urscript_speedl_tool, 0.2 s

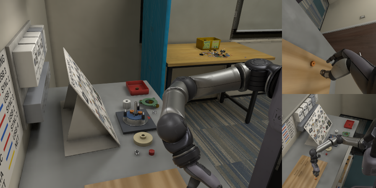R 157 471 372, -12 90 -41, 96 0 -29, 16, tips 12 20 104, 13 59 105, 6 36 62, -8 34 55. Base. Camera 546, 2 43 90, 100 -4 0

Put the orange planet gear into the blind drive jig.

speedl(in_tool([0.021, 0.003, 0.046, -0.06, -0.04, -0.09]), a=5)
rq_move(206)
set_thumb([0.000, 0.000, 0.000])
set_index([0.000, 0.000, 0.000])
set_middle([0.000, 0.000, 0.000])
set_ring([0.000, 0.000, 0.000])
set_base([0.000, 0.000, 0.00])
